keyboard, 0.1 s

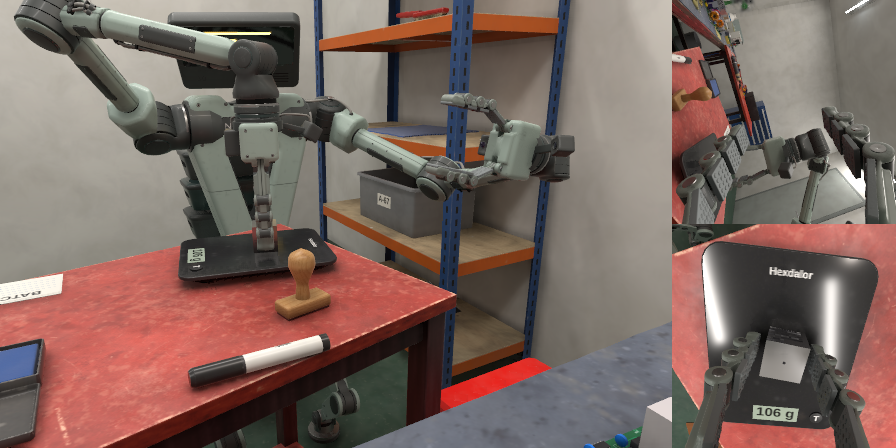R -111 212 687, 0 100 0, 17 0 -99, 52. L 148 72 651, -84 -22 -50, 20 -98 9, 80. Camera 978, 0 28 96, 100 2 0

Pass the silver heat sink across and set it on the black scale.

-
